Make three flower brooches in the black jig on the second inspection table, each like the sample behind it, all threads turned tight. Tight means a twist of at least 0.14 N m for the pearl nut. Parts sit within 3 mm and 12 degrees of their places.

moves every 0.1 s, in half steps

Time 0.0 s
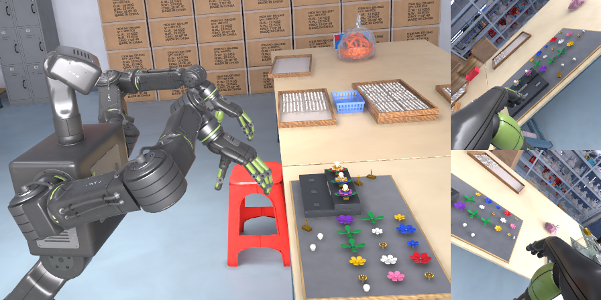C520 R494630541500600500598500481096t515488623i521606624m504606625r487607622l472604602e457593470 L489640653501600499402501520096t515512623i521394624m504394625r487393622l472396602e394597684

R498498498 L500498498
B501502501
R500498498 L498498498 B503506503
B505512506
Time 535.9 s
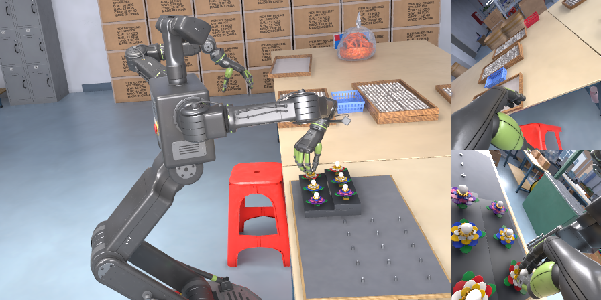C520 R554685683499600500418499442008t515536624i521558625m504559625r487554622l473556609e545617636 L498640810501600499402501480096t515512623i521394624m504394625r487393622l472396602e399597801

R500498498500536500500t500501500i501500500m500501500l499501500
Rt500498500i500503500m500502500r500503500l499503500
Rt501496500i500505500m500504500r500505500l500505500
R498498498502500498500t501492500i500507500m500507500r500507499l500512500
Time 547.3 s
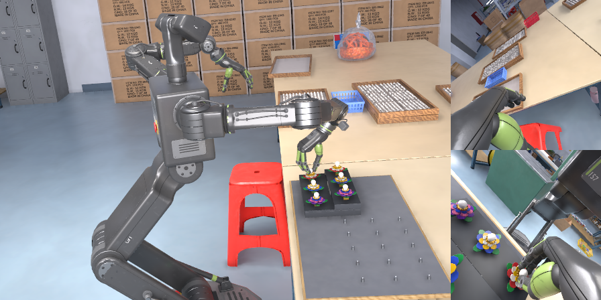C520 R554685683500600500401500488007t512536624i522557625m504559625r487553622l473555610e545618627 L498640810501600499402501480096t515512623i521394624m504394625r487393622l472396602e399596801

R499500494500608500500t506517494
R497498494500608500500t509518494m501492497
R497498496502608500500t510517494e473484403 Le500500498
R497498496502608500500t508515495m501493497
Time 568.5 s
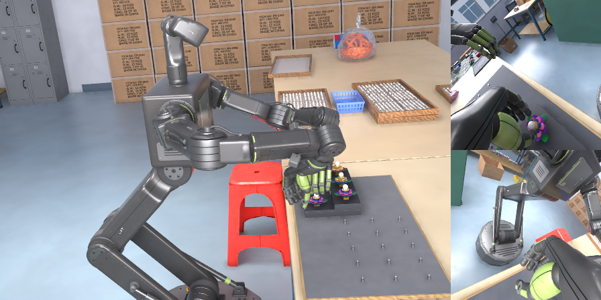C520 R531663579500600500440500580024t515527624i521566625m504567625r487567622l473569609e476611554 L551680635500600500542500591024t515473624i521433625m504434625r488433622l472431609e534649723

L498516502500532500500
L498510502500518500500
hold
hold
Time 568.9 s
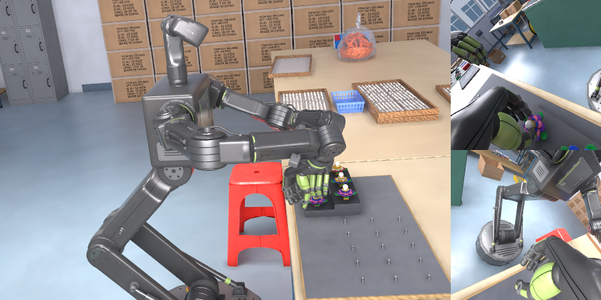C520 R531663579500600500440500580024t515527624i521566625m504567625r487567622l473569609e476611554 L551683635500600500555500584024t515473624i521433625m504434625r488433622l472431609e534648719

L502504502
L506510501
Lt500495500i500505500m500505500r500505500l500505500
L500500502
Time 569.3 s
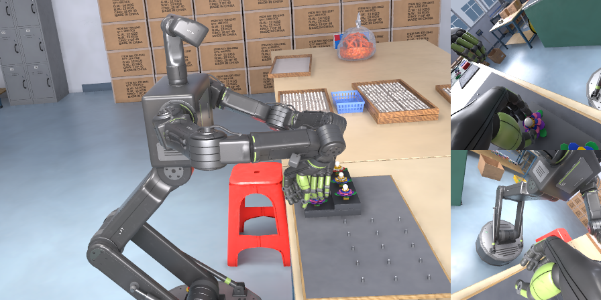C520 R531663579500600500440500580024t515527624i521566625m504567625r487567622l473569609e476611554 L552684635500600500555500584022t515472624i521434625m504434626r488434622l472432609e533649719

Lt500495500i500505500m500505500r500505500l500505500
Lt500495500i500506500m500506500r500505500l500505500
Lt500496500i500506500r500505500l500505500
L498498502t500499500i500501500m500501500r500506500l501506500
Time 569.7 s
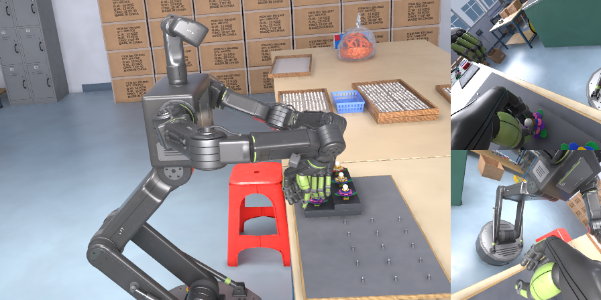C520 R531663579500600500440500580024t515527624i521566625m504567625r487567622l473569609e476611554 L552684635500600500555500584011t515466625i521440626m504442626r488441622l472439609e533649719

Lt501491497i500505498m500501499
Lt502483494i499509496m500503498r500503500
Lt502482493i499511496m500504498l500501500
Lt502482493i499513495m500504498
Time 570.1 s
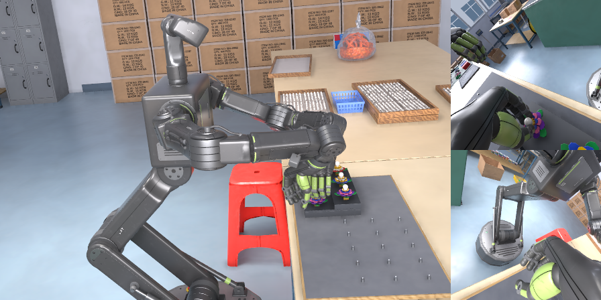C520 R531663579500600500440500580024t515527624i521566625m504567625r487567622l473569609e476611554 L552684635500600500555500584007t515463624i521439626m504442625r488445622l473443609e533649719

L498498502500478500500t502485494i499513495
L496498503502438498500t502489496i499511496m500503499e501516550
L497498505502410498500
L495498505500404500500t503486495i500512496m501503498
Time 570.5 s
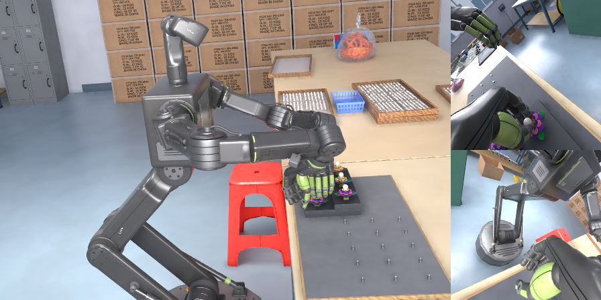C520 R531663579500600500440500580024t515527624i521566625m504567625r487567622l473569609e476611554 L552684635501600501518499598007t514463623i521441625m503442625r488446622l472443609e534652728

L494498501498404500500t504483493i500512496m501506497
L494498499500404500500t505481492
L496498501500412500500
L498496500498446498500t506483493m500508496
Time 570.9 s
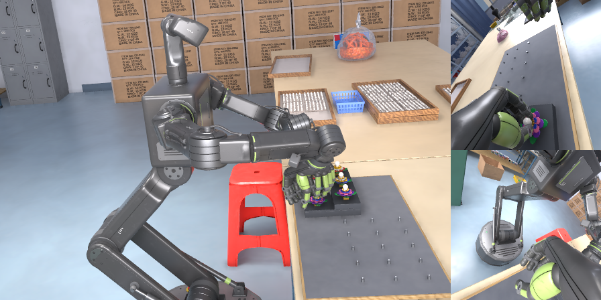C520 R531663579500600500440500580024t515527624i521566625m504567625r487567622l473569609e476611554 L551684635500600500450500587005t513462623i522442625m504441625r488446622l473443609e532656731

L498496500500480498500i498512495
hold
hold
L498498502502456502500
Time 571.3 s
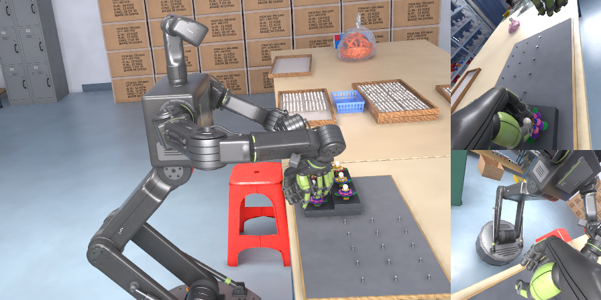C520 R531663579500600500440500580024t515527624i521566625m504567625r487567622l473569609e476611554 L551684635501600500443501582005t514462623i522441625m503441625r488446622l473443609e531657730

L496498501502410500500
L493498497500394498500e489494427
L494496499500396498500e503460427
L498496500500434498500e507460450
